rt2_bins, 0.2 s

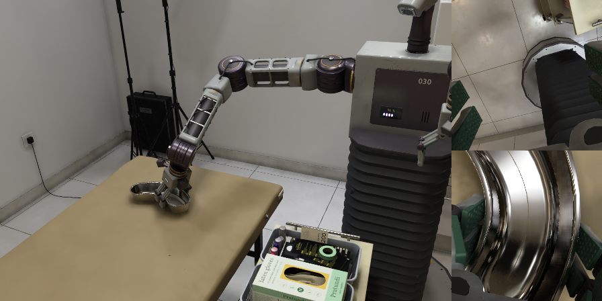R 423 -711 751, -17 -39 -91, -92 40 0, 85. L 455 128 1065, 0 0 -100, 0 -100 0, 112. Camera 1483 61 1596, -79 -41 -46, -44 90 -4

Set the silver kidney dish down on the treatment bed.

0 128 128 127 128 128 128 0 128 128 128 128 128 128 0
